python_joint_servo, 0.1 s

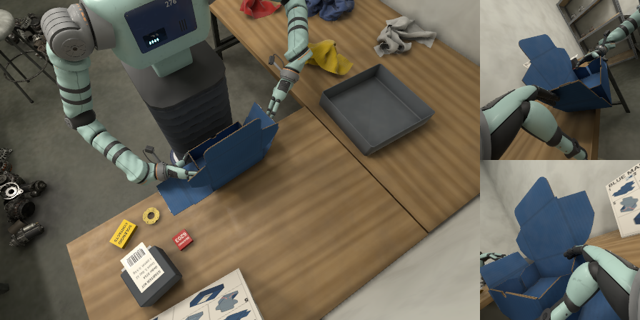R joints -5 28 -21 96 134 -47 -18, 346 -98 902, -11 97 -22, 97 15 21, 81, tips 13 -23 96, 18 100 97, 8 103 97. L joints -2 60 -19 123 97 -46 -12, 331 202 941, 2 -38 -93, -64 71 -30, 81, tips 13 10 103, 18 -89 104, 3 -89 105. Torso joints 339. Base. Camera 791 -159 1710, -41 19 -89, 53 84 -6
right.servo_j([-0.085, 0.483, -0.362, 1.681, 2.331, -0.823, -0.311])
right.gripper.move(0.081)
right.move_thumb(0.013, -0.023, 0.096)
right.move_index(0.018, 0.100, 0.097)
right.move_middle(0.008, 0.103, 0.097)
left.servo_j([-0.038, 1.040, -0.331, 2.145, 1.685, -0.811, -0.213])
left.gripper.move(0.081)
left.move_thumb(0.013, 0.010, 0.103)
left.move_index(0.018, -0.089, 0.104)
left.move_middle(0.003, -0.089, 0.105)
torso.move(0.339)
base.move(0.000, 0.000, 0.000)

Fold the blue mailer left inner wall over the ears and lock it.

right.servo_j([-0.080, 0.487, -0.366, 1.674, 2.333, -0.823, -0.300])
right.gripper.move(0.080)
right.move_thumb(0.012, -0.022, 0.096)
right.move_index(0.018, 0.098, 0.098)
right.move_middle(0.004, 0.101, 0.098)
left.servo_j([0.113, 1.074, -0.420, 2.195, 1.610, -0.920, -0.005])
left.move_thumb(0.013, 0.011, 0.104)
left.move_index(0.018, -0.090, 0.104)
